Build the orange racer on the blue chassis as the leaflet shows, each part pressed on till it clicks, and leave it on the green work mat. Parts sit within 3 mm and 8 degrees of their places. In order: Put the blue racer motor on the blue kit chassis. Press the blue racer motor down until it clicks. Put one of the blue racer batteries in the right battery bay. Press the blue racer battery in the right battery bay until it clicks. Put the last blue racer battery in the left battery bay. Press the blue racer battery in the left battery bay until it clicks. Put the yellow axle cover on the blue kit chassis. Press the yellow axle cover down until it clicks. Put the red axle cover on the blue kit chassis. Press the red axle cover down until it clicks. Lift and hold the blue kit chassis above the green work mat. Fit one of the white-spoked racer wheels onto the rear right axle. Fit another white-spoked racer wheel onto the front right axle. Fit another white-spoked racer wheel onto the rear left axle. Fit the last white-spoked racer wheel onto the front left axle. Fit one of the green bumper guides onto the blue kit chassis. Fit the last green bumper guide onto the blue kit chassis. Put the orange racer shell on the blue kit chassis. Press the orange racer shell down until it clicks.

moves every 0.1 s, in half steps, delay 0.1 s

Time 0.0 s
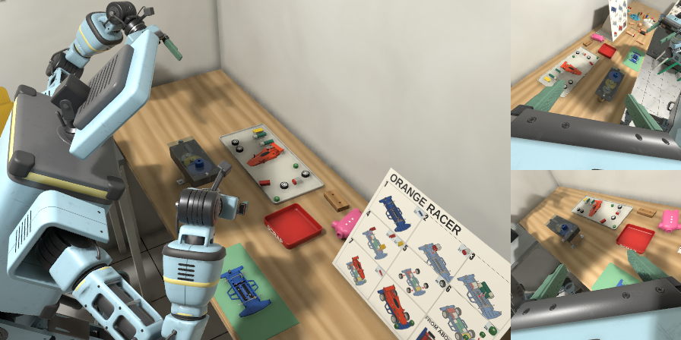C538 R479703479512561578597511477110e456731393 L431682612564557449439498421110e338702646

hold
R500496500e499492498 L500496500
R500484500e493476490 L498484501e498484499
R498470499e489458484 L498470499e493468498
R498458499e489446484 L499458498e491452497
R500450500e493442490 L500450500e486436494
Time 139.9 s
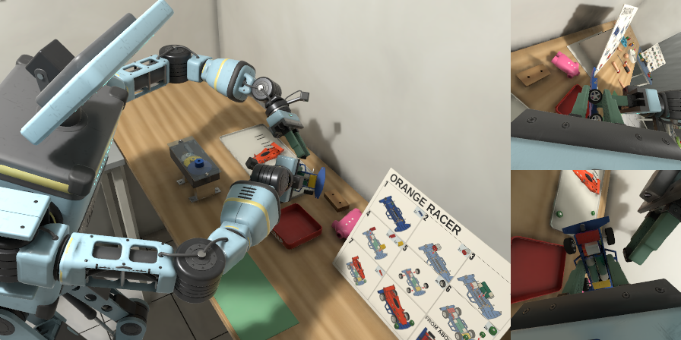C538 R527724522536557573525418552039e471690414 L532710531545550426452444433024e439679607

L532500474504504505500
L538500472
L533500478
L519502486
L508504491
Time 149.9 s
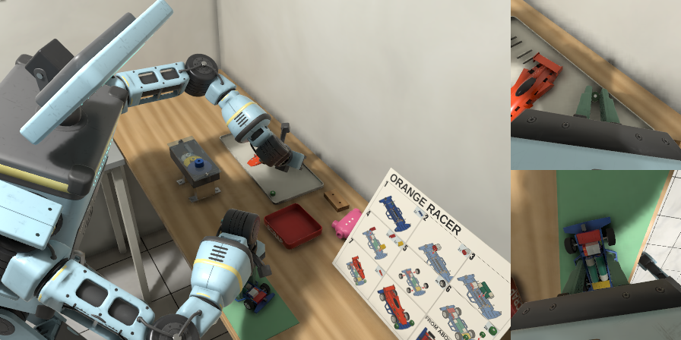C538 R491759456500600500435500424039e458710387 L532755584539567563585500447015e458679589

L501458475497514505500e497468509
L500456452495530512500
L498462421494546516500
L493470398493560519500
L486480387493566519500e495474506
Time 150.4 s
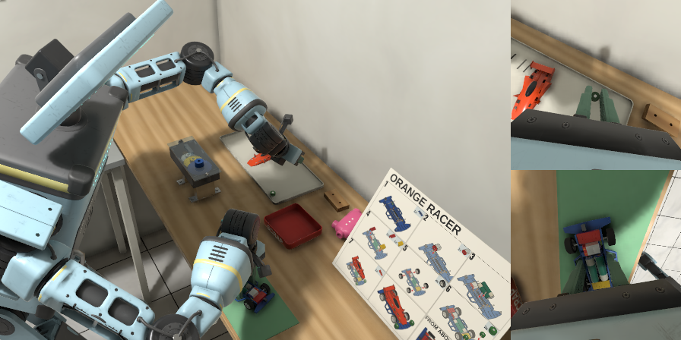C538 R491759456500600500435500424039e458710387 L531743567549574545562506422015e455670592

L478486383492568517500e497476503
L471492381492568515500e497482503
L463496382491570511500e497488503
L455498382492570507500e497494503
L448500382491570505500e500496500
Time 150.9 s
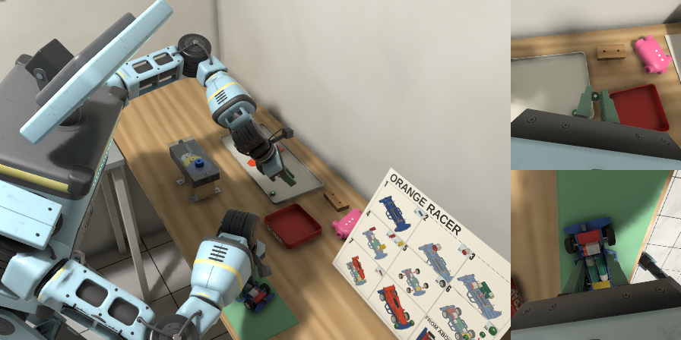C538 R491759456500600500435500424039e458710387 L524741538556582508508505400015e455666593

L440502382490570503500e503498497
L433504384491570498500e505504494
L427504388490568495500e507504494
L422508390487568491500e509510489
L417514395485566490500e511524486
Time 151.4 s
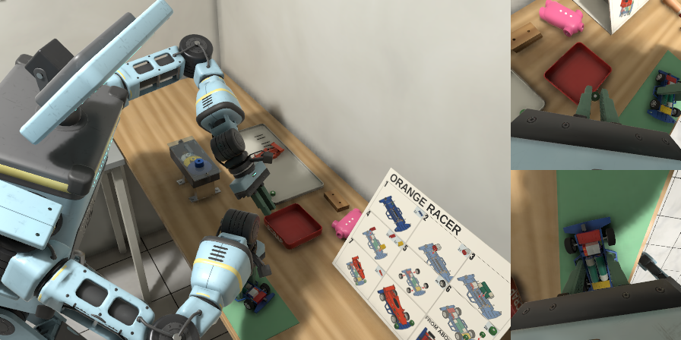C538 R491759456500600500435500424039e458710387 L507741506549580466445498417015e456666592

L414516400484564488500e513530486
L418524414486556487500e510550485
L430528427486548487500e502570491
L451530446488534489500e496572493
L469530465492520494500e493560496
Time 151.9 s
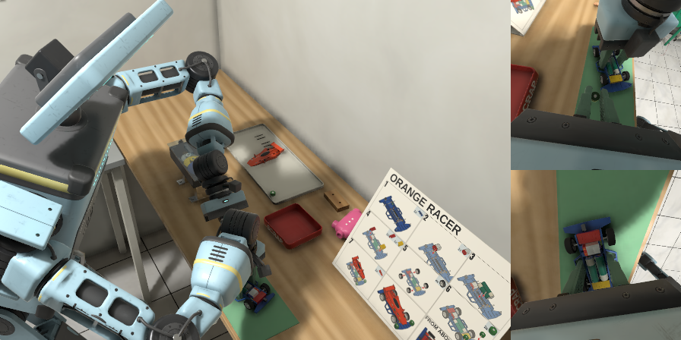C538 R491759456500600500435500424039e458710387 L486747482531569435410499456015e459677588

L485518484495510497500e495534497
hold
hold
hold
hold
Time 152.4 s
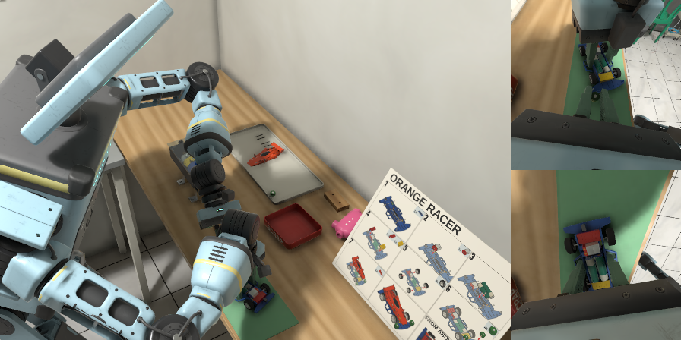C538 R491759456500600500435500424039e458710387 L483750478528566431407500462015e458685587

hold
L512502490
L519502480502498501500
L516506477
L511510480
L505510488
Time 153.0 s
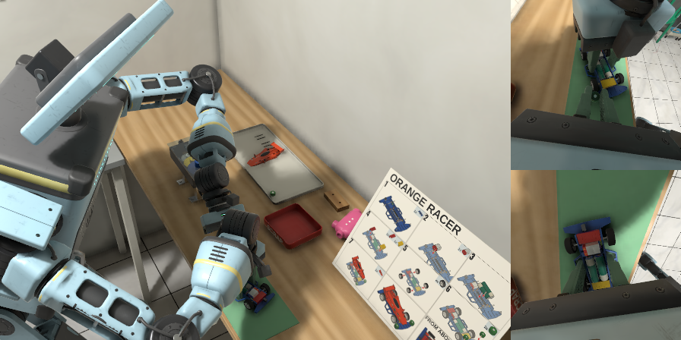C538 R491759456500600500435500424039e458710387 L486752474528567432408500462015e461686583

L501510498
L500510500
L500510500
L501510498
L501508498
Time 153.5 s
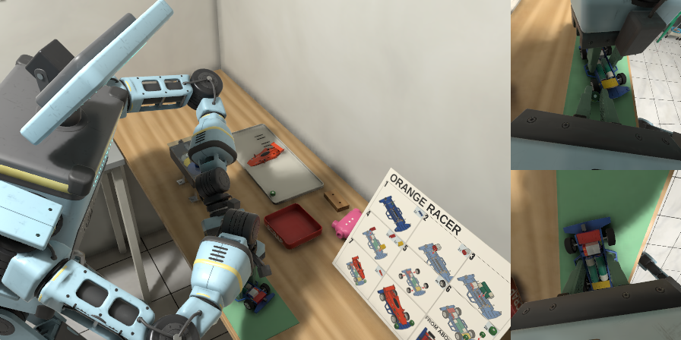C538 R491759456500600500435500424039e458710387 L486754474528567432408500462015e461688582

L502506499
hold
hold
hold
R500510500 L502510499
R500512500 L502516499
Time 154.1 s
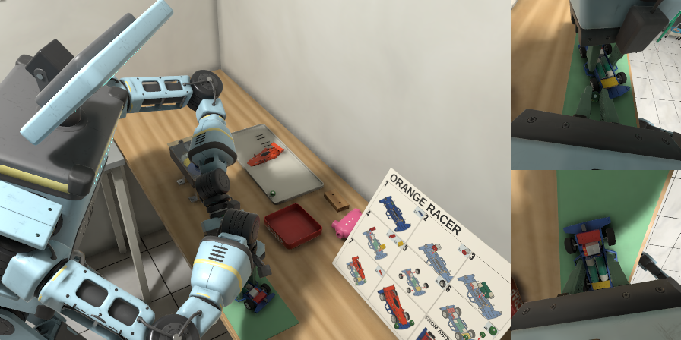C538 R491759456500600500435500424039e458710387 L486755473528567431408499462015e461688582

R500514500 L502516499
R498516501 L502518499
hold
R499518502 L502518499e494518500
hold
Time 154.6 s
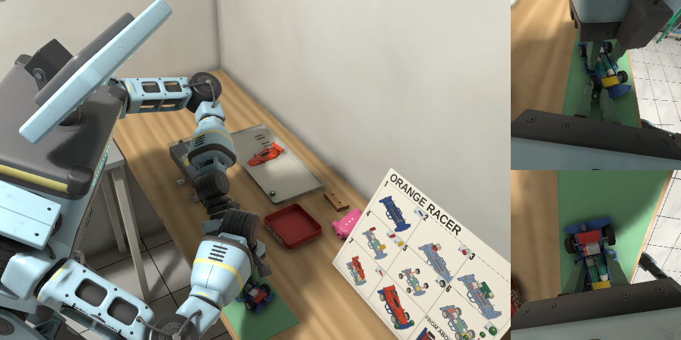C538 R491759456500600500435500424039e458710387 L486756473529566431408500462015e460690582

hold
hold
R498514501 L502510499
R498510501 L502500499
R498508501 L502496499
L502492499
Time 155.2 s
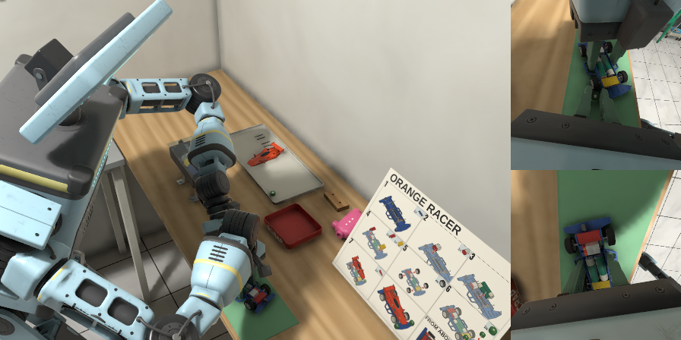C538 R491759456500600500435500424039e458710387 L486756473528567432408499462015e460691582

L502490499
hold
hold
L502494499498500499500
hold
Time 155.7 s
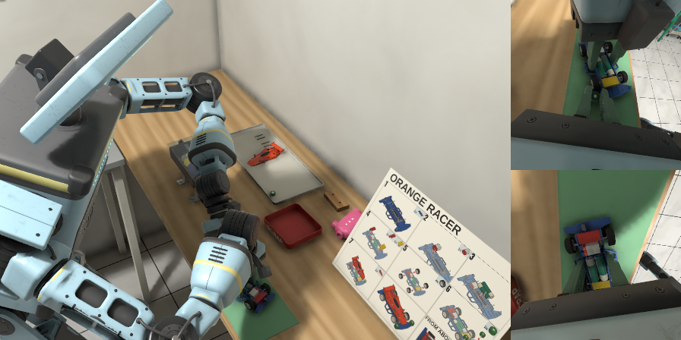C538 R491759456500600502435502424039e458710386 L486755474528568432408500462015e460691582

hold
R498508499 L501494498498500501510
L501494498498500501508
hold
L499504502500500500500
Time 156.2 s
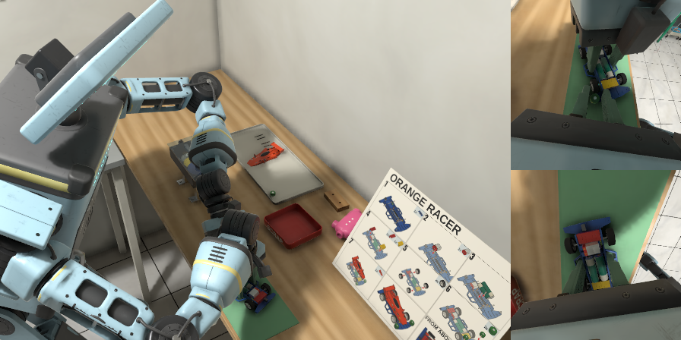C538 R491759456500600500435500424039e458710387 L487754473528567432408500462023e460690582

L499500502
L499486502
L500472508502496501500
L506462527506488505500e499464517
L514458546508476512500e493456527
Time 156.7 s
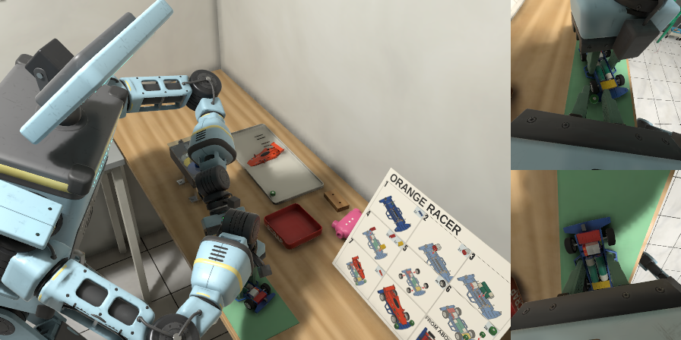C538 R491759456500600500435500424039e458710387 L486751474529568432408500461023e460688583

L526462565511458517500e488462529
L535470577516444520500
L539480582516438520500
L538488580516436518500e493484511
L536494579513434515500e497488505
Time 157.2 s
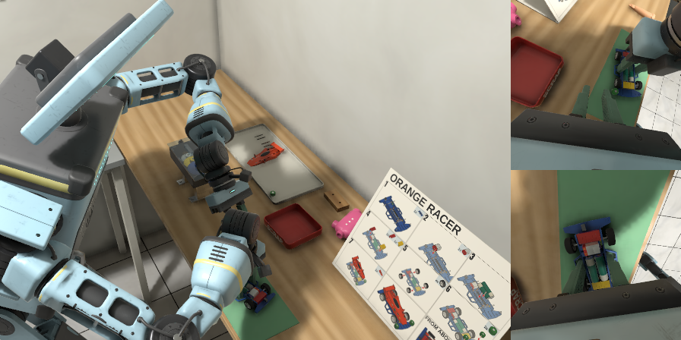C538 R491759456500600500435500424039e458711387 L493742492541579455432493427023e457679590

L535496577511432509500e500494500
L531502578510432505500e501500498
L530502579511432501500
L525506578510432499500
L523506577509434495500
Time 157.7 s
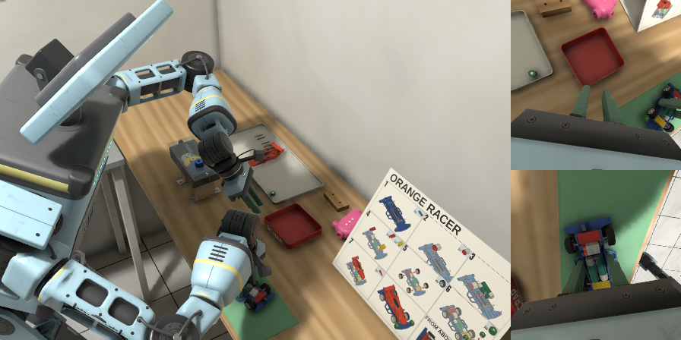C538 R491759456500600500435500424039e458710387 L502741514551586493490498400023e456678591

L519510578508434491500e503510495
L516516577507434488500e504512493
L515522571506440486500
L511526566506448484500
L510526553506458486500
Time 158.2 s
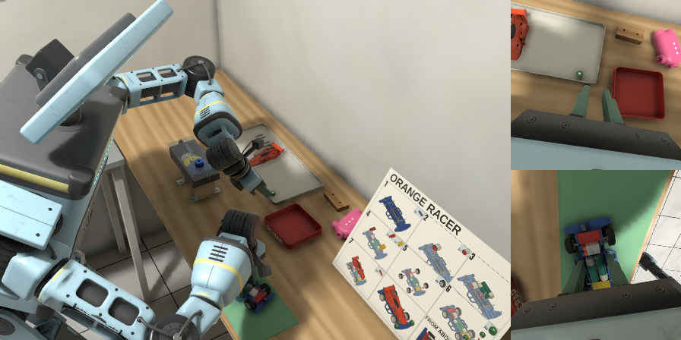C538 R491759456500600500435500424039e458710387 L507744535550581531550502413023e456682590

L507524538505470490500
L504516520503486495500
hold
L500500500500500500500
hold
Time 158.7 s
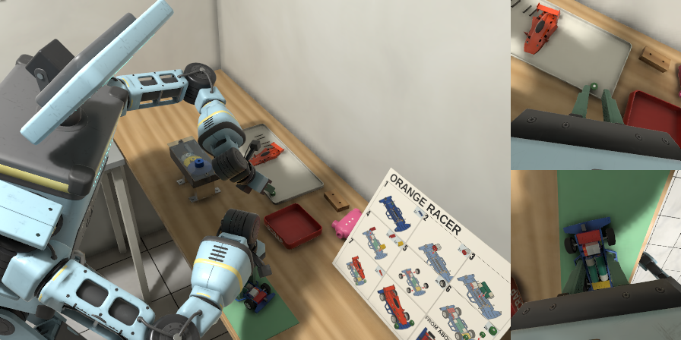C538 R491759456500600500435500424039e458710387 L508749544548576545569500427023e456686589

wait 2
L509510510500492500500
L518522518500486500500
L518526520500488500500
L516526518500494500500
L512522513
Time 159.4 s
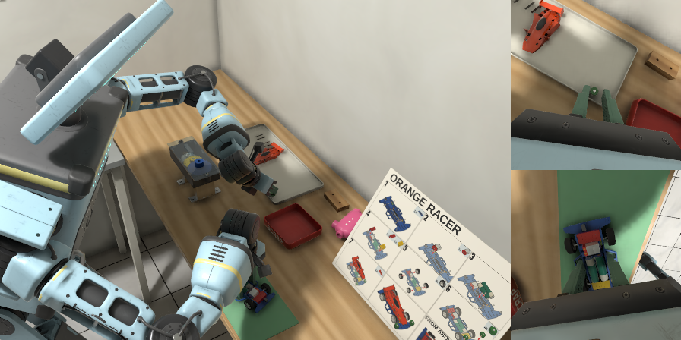C538 R491759456500600500435500424039e458710387 L511753547544576548574500432023e456688588

L506518507
L502512501
L501508502e503496497
hold
hold
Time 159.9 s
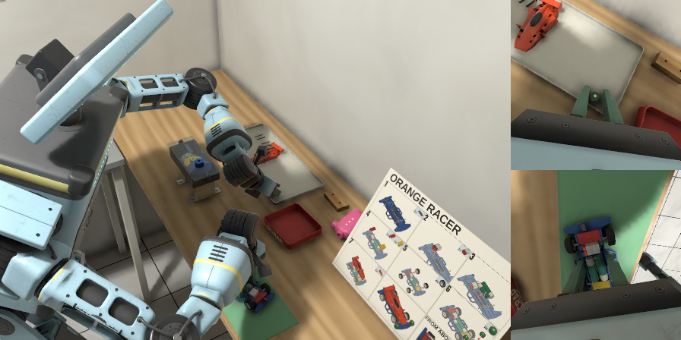C538 R491759456500600500435500424039e458710387 L512757550544575549574500433023e456689588

hold
L499500498500500500490
hold
hold
hold
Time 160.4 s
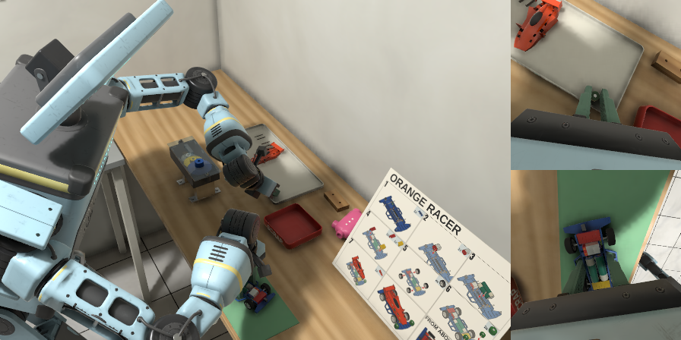C538 R491759456500600500435500424039e458710387 L512757549544576549574500433016e456689588

hold
L502500499500500500497
L502500499500500500497
L500500500500500500497
hold
L500496500500500500492
L500488500500500500492
L500476500500500500492
L500466500
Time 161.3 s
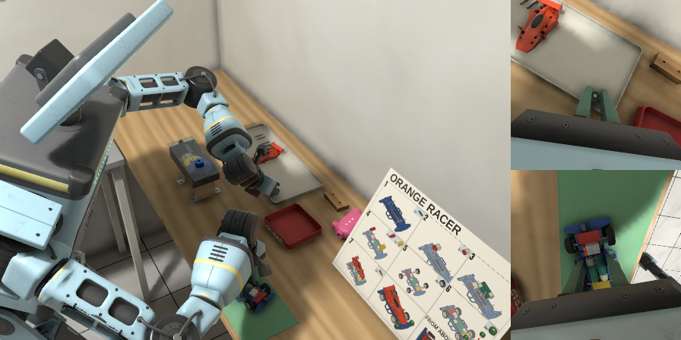C538 R491759456500600500435500424039e458710387 L512756549544576548574500433016e456689588

L498454494
L491444482500502500500
L475442457500510500500
L458444427502520501500
L449454405502530501500e530476466
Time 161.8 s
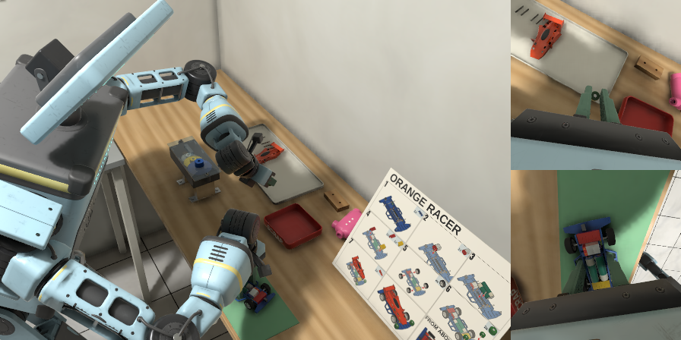C538 R491759456500600500435500424039e458710387 L508742543547576546570499429016e457684589

L447470392500538500500e536464454
L452482387500542500500e537476443
L459492383501544502500e538490432
L464500377501546502500e540482424
L464504377498546501500e536480416
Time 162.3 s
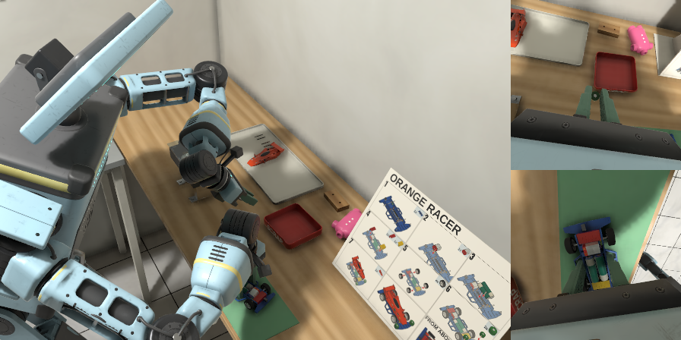C538 R491759456500600500435500424039e458710387 L495736508561575523535501406016e469677570

L458508379498544501500e528494417
L449514384501544502500e521510417
L442518390500544500500e516516418
L432526395500542500500e511524417
L429532406498536501500e503528420
